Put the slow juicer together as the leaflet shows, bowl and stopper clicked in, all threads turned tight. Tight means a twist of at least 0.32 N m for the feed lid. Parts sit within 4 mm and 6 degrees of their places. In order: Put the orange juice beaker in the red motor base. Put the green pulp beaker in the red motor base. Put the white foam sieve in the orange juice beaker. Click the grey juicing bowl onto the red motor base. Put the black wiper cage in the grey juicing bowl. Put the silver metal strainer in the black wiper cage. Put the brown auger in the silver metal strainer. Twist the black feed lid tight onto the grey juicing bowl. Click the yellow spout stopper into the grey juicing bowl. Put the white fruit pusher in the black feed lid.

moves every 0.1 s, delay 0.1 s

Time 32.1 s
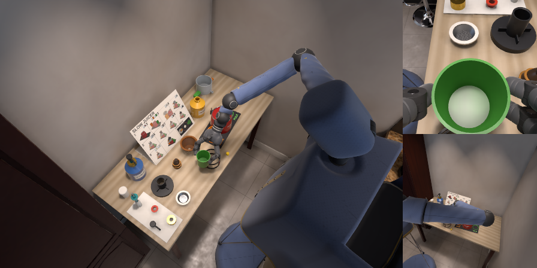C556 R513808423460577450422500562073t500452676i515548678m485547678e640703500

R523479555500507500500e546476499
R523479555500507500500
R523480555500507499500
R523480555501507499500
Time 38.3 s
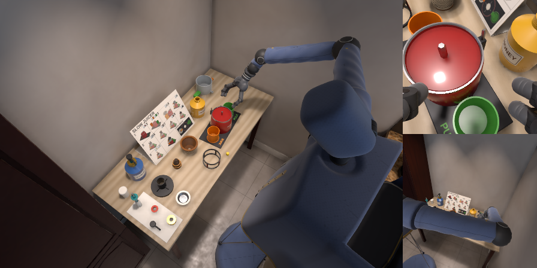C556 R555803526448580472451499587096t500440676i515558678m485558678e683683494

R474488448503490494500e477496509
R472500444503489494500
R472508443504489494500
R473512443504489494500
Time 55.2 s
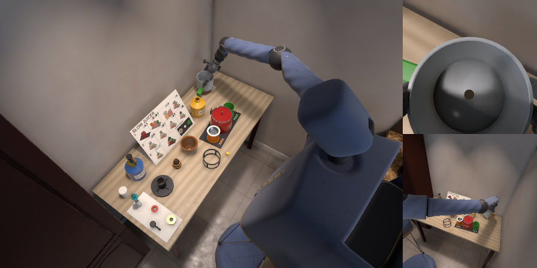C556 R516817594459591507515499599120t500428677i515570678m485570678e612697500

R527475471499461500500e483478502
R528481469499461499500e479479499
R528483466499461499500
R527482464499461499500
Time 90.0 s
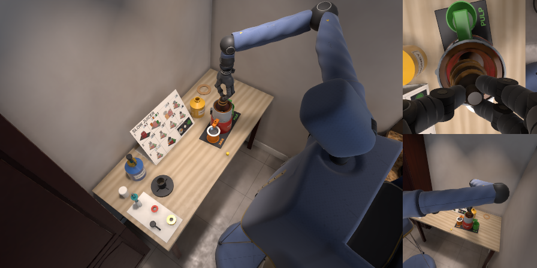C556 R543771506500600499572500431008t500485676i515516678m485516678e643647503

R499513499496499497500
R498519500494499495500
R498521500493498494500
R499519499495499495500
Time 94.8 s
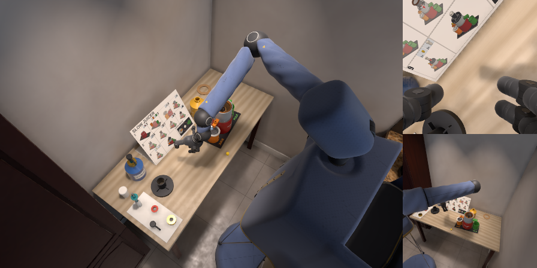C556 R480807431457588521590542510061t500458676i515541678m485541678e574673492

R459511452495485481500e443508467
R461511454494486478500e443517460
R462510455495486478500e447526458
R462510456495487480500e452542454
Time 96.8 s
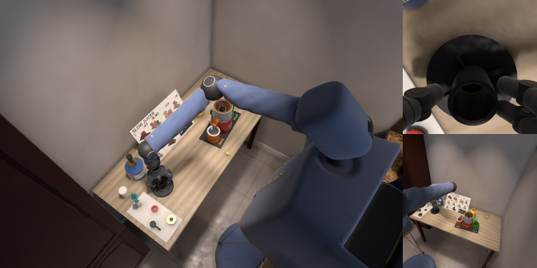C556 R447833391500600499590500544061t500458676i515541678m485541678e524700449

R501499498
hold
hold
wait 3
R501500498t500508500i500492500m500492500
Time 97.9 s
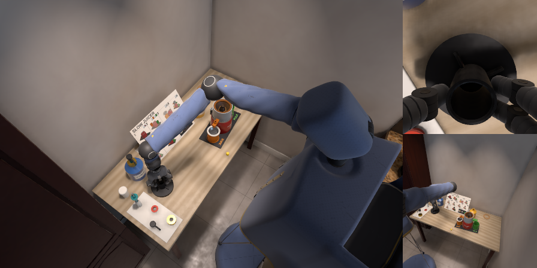C556 R447833391500600500590500544045t500465677i515533679m485532678e525700449

Rt500524491i500482494m500484494
R501498499t500529489i500477493m500479494
R502490501m500480494
R504483504t500529490i500475493m500478494
R511479513500499500500t500529489
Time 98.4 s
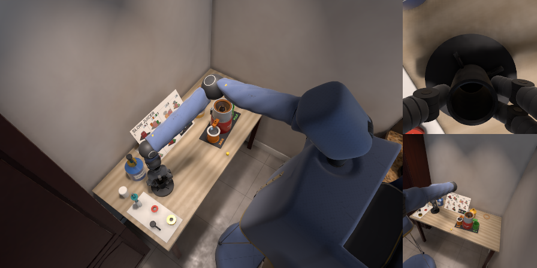C556 R448831391500600500590500544041t500468675i515532678m485531677e525700450

R520478523500498500500
R528475534500497500500
R533472539500496499500
R535470542500495499500
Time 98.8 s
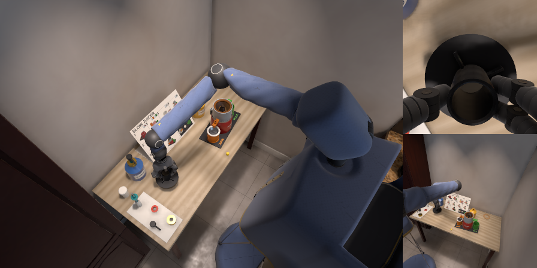C556 R457822402500600500588500547041t500468675i515532678m485531677e532693461

R536469542500494499500
R536469543500494499500e539470536
R536469543500494499500
R536469542500493499500
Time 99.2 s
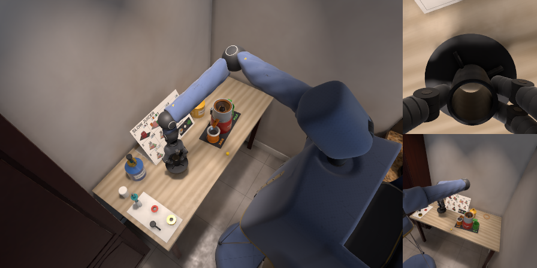C556 R472810420500600500584500555041t500468675i515532678m485531677e549681477

R536469542500493499500
R535469543500494499500
R535469542500494499500
R535469542500493499500
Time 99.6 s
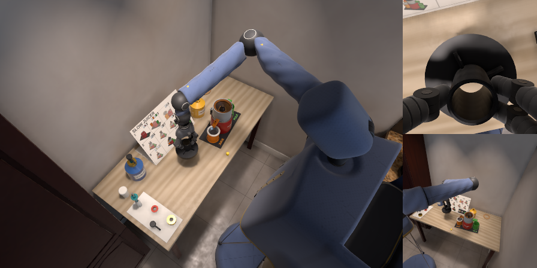C556 R488797439500600500578500562041t500468675i515532678m485531677e568670490

R535469542500493499500e548473519
R536469542500494499500
R535468541500494500500
R536469541500494500500
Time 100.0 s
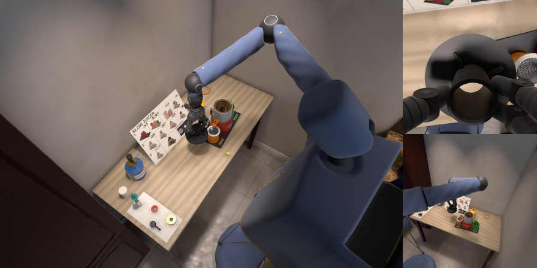C556 R501786454500600500573500569041t500468675i515532678m485531677e590658498

R536469543501494499500
R535469542501494499500e547480506
R534469542500493499500e550481505
R535469541500493499500e549484503
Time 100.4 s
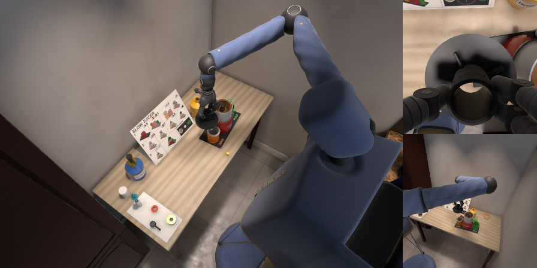C556 R518772475500600500565500576041t500468675i515532678m485531677e612650503

R535470541501494499500e547484501
R532477538501495499500e539477498
R529487533500496499500e530482497
R522502525e521496499
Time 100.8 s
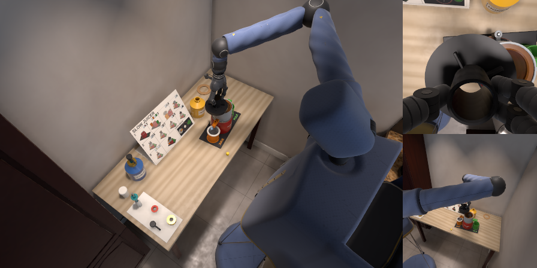C556 R533762492500600500558500581041t500468675i515532678m485531677e632642503

R515516518501498500500e513509501
R509525510501498500500e503513502
R504526504e500516503
R501516499e498512502
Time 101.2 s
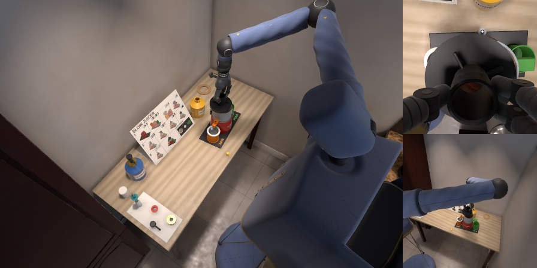C556 R539768499500600500556500583041t500468675i515532678m485531677e638642503

R501504498
hold
hold
hold
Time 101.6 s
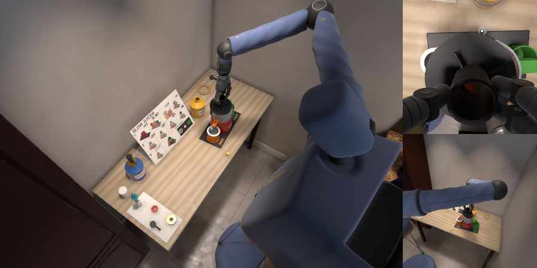C556 R539772499500600500556500583041t500468675i515532678m485531677e638645503

hold
R499499499
Rt500528490i500475491
hold
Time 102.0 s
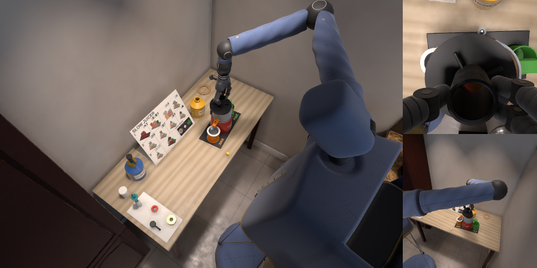C556 R539773499500600500556500583041t500468675i515532678m485531677e638645503

hold
R506500507500500499500
R511503514501500498500
R510508513
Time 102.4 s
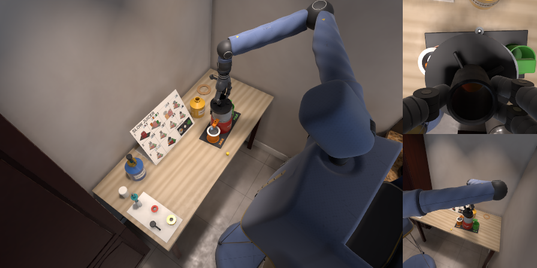C556 R540773501501600500556500583041t500468675i515532678m485531677e638645503

R505511506
R502514501
R500514498
R499508498
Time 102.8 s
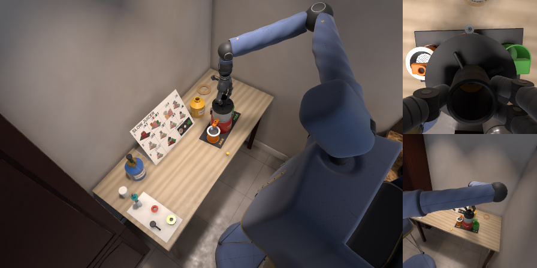C556 R543778505502600500556498583041t500468676i515532678m485531677e639648503

R499503498t500529489i500476493m500478493
hold
hold
R498503499500510500500
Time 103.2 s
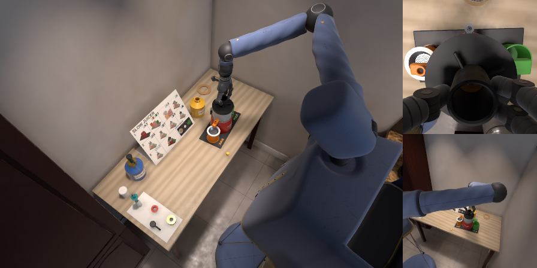C556 R543780505502600501556498583041t500469675i515532677m485531677e639649504

R498503499500522500500e500507501
R498504499500533500500
R498504500500540500500e501509501
R498504500500544500500e502510501
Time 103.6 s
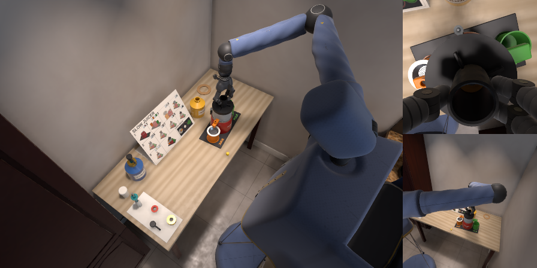C556 R543780505502600500576498565041t500469675i515533677m485532677e639650504

R499504500500545500500e504512501
R499504500500545500500e505513501
R499504500500545500500e505513501
R499504500500545500500e505511501
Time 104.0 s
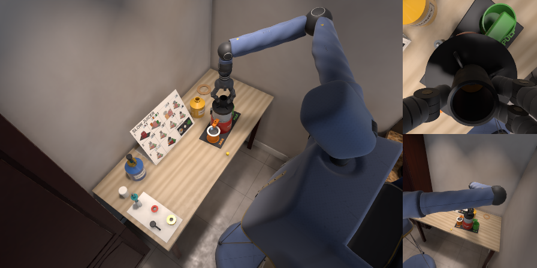C556 R542780505502600498600498499041t500469675i515533677m485532677e640653504

R500504500501544500500
R500504500501544500500
R500504500500545500500
R500503500500545500500e506509500
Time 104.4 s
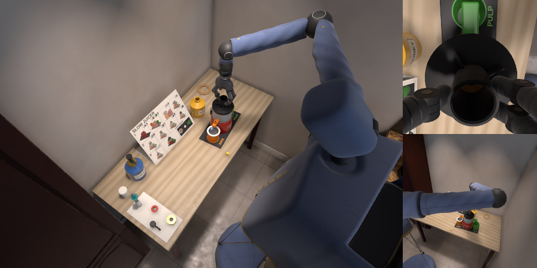C556 R542780505501600498584498446041t500469675i515533677m485532677e642657504

R501504499500545500500
R501504499500545500500
R501504499500545500500
R501504499500545500500e503509499
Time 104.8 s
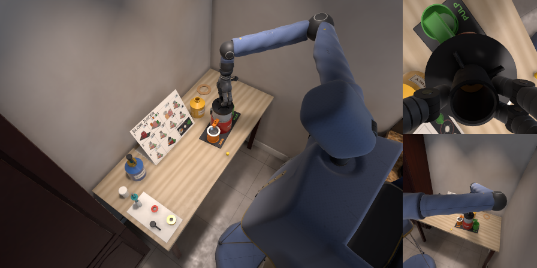C556 R542780506499600498527498404041t500469675i515533678m485532677e645660504

R501504498500545499500e502506500
R501503498500544499500
R501504498500543500500
R501503498500536500500
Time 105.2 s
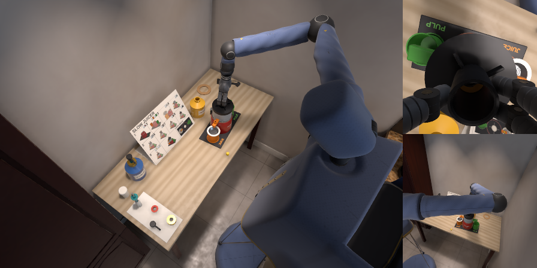C556 R543780506498600498472498404041t500469675i515533678m485532677e646662504

R501503498500528500500
R500503498500521500500
R500503497500517500500
R500503498501513500500
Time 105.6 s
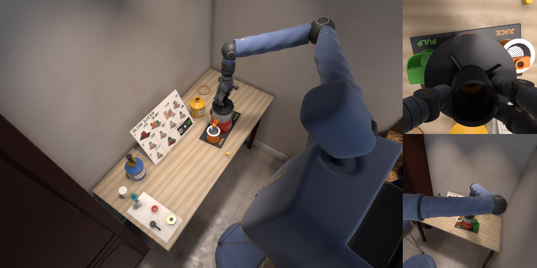C556 R543781506497600499435498424041t500469675i515532677m485532677e648665504

R499502499501511500500
R499502499500508499500i500478494m500476493e498500501
hold
hold
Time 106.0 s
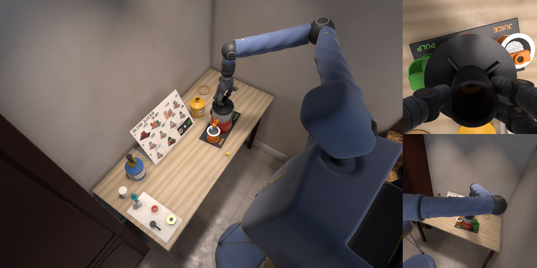C556 R543781506498600499428498430041t500468675i515532677m485532677e648665504

hold
R500501498t500522493i500483496m500482496
R500499498501504498500t500508498i500494499m500494499e494493501
Rt500499500i500501500m500501500
Rt500498500i500502500m500502500
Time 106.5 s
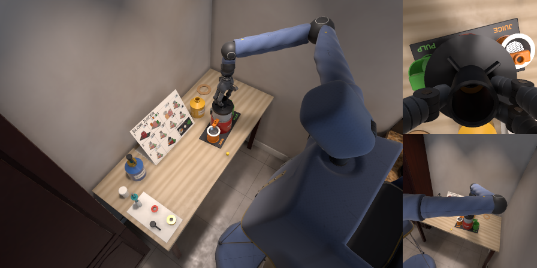C556 R543781506498600499428498431041t500468675i515532678m485532677e647663504

Rt500498500i500503500m500503500
Rt500497500i500503500m500504500
Rt500495500i500504500m500505500
Rt500495501m500503500
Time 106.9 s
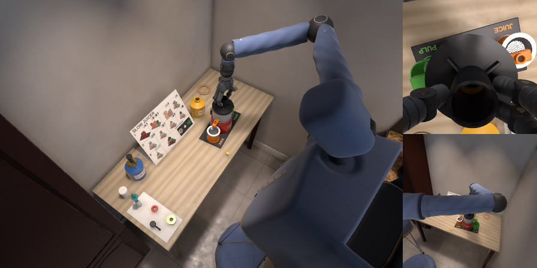C556 R543781506500600500426500433049t500465676i515536678m485536678e646662504

R499498498500500500500
hold
R500496498
R501485498e499484499
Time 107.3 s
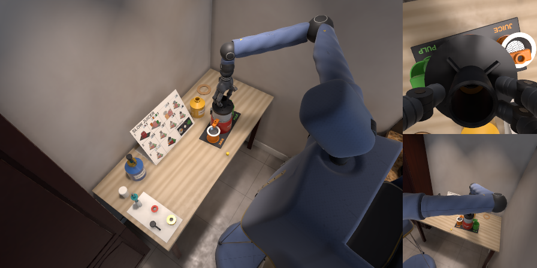C556 R543781506499600500426500433056t500460676i515539678m485538678e646662504

R501472498e500472498
R503462496500497500500e504467497
R507462492500494500500t500504500i500496500m500496500e507470496
R512475488500493500500t500512500i500488500m500489500
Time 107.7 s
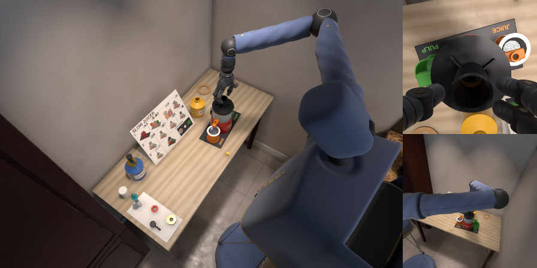C556 R544774506499600500426500432056t500460677i515539678m485538678e647653503

R517493483500492499500t500512500m500489500
R523512477500488499500t500511500i500489500m500489500
R527526471500483500500t500507498i500495499m500495499
R528536464499479500500t500502500i500498500m500498500e519517499
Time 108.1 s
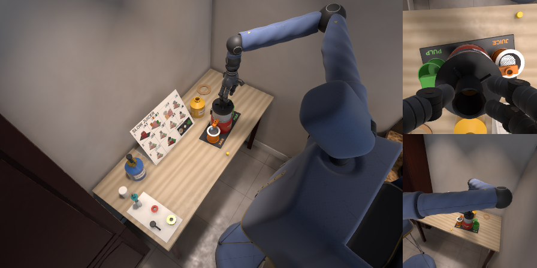C556 R551767499499600501437500423033t500472677i515527678m485527678e653649502

R526539460499477500500t500506498i500496499m500496499e512517499
R519541457500476500500t500515495i500489497m500489497e503520501
R513542456500476500500t500502500i500498500m500499500e497522503
R506543455500476500500t500494503i500503502m500503502e484521504
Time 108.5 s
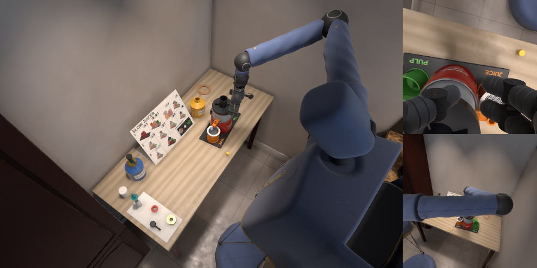C556 R560782486500600500461500408023t500478675i515523677m485523677e658656502

R499543454499476501500e476523504
R491542454499476501500i500503501e467525505
R485539455500477501500t500498500
R481541457500477500500
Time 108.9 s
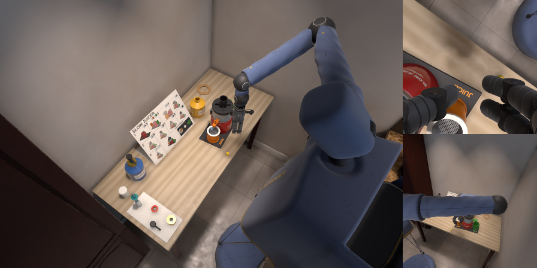C556 R561803465500600500500500400025t500476677i515523678m485524678e646665504

R480543461500477500500
R483548470499479501500e461532497
R490551479499483501500e474534496
R495544489500488501500e496540496
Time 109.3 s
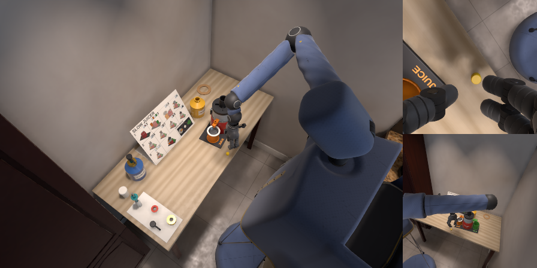C556 R553822449501600500532499405027t500475677i515524678m485524678e625678504

R499533495500492501500e507536496
R501516499e509518498
Re506506499
R499498499
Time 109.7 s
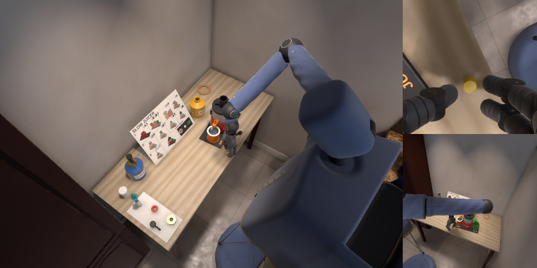C556 R552837447501600499544499410027t500475677i515524678m485524678e622690503

hold
R500501499
R500507500
R499514500
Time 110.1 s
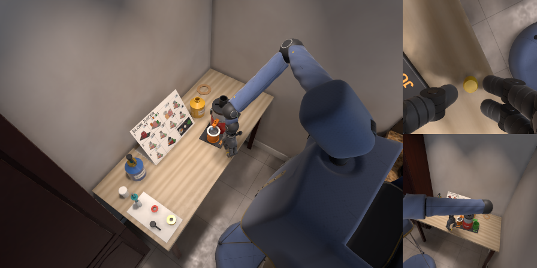C556 R551837447500600499544499410027t500475677i515524678m485524678e622691502

R499517499
R499516499
R500510499
hold
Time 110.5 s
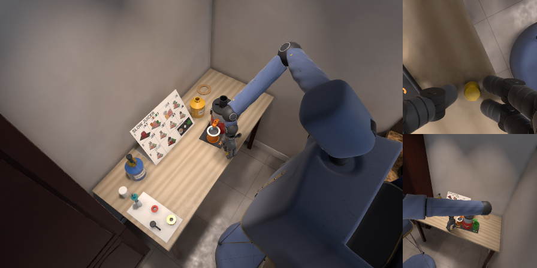C556 R551844447500600499544499410027t500475677i515524678m485524678e621695501

hold
hold
Rt500504500i500496500m500495500
Rt500505500i500495500
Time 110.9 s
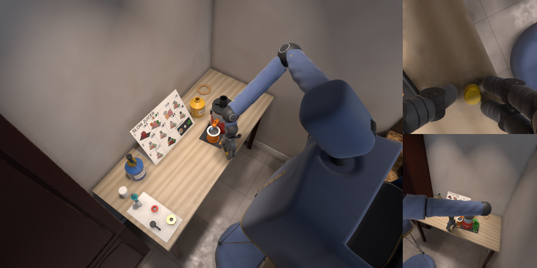C556 R551845447500600499544499410026t500475677i515524678m485524678e621696501

Rt500505500i500495500m500494500
Rt500505500i500495500m500494500
R500498499t500505500i500495500m500494500
Rt500505500i500495500m500494500
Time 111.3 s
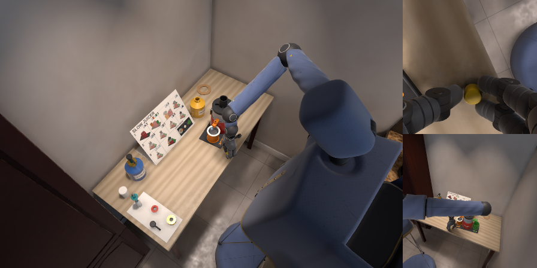C556 R551845447500600499544499410013t500481677i515518678m485517678e621696501

Rt500499500i500499500m500498500
Rt500510496i500492497m500492497
Rt500521490i500484493m500485493
Rt500528485i500478489m500479489
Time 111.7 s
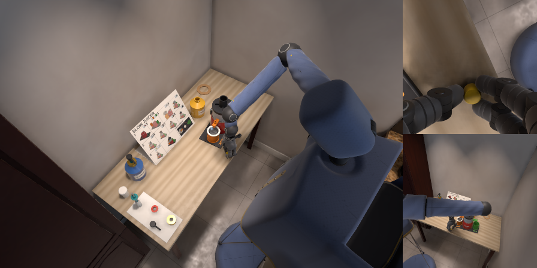C556 R551845447500600499544499410009t500483676i515515678m485513678e621696501

Rt500526486i500479490
Rt500524487
Rm500480491
Rt500524488
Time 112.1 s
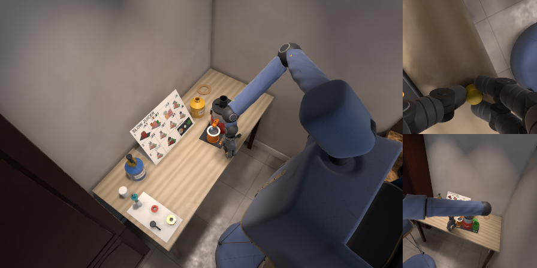C556 R551845447500600499544499410005t500486675i515514677m485512677e621696501

hold
R500497499
R500487499500499500500
R500473499500498500500e506483504
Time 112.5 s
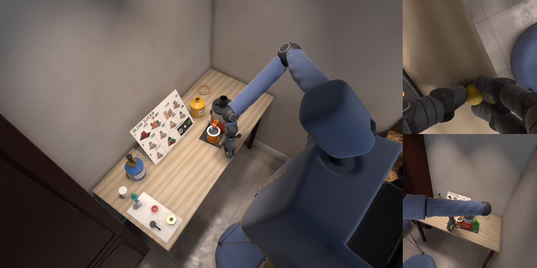C556 R551844447500600499544499410005t500486675i515514677m485513678e621696501

R499458500500495500500e506471506
R498449501500491500500
R494444507500489500500
R490444514500487499500
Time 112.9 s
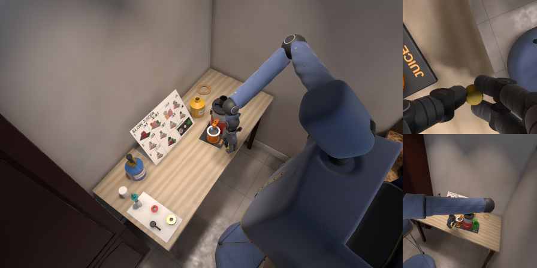C556 R551830448499600499551500414005t500486675i515514677m485513677e624686503

R485448522500486499500e505463503
R480453529500486500500e503463501
R477460536500487500500
R475465539501487499500
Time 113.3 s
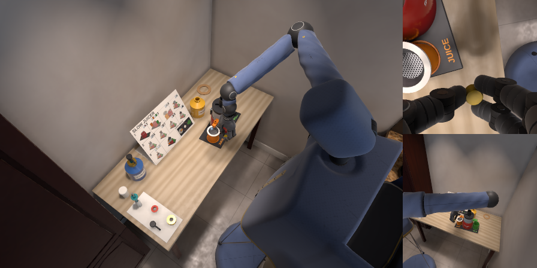C556 R544806459499600499568500427005t500486675i515514677m485513678e627670505

R474471541501487499500
R473472540500487500500
R477478534500490500500e494485499
R483484525501494500500e493488499
